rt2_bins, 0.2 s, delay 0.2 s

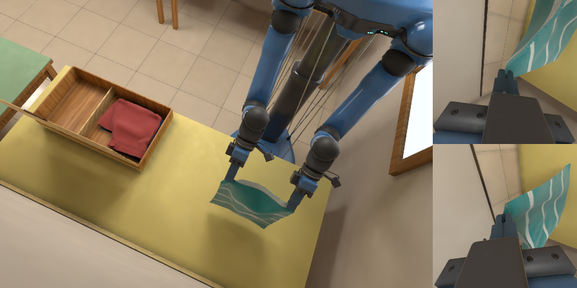R 677 -184 519, 70 -2 -72, -72 2 -70, 5. L 683 41 519, 69 -2 -72, -72 2 -69, 3. Base. Camera 957 -205 1403, -39 -7 -92, -38 92 9

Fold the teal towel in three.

0 128 128 128 128 128 128 255 128 128 128 128 128 128 255 128 128 128
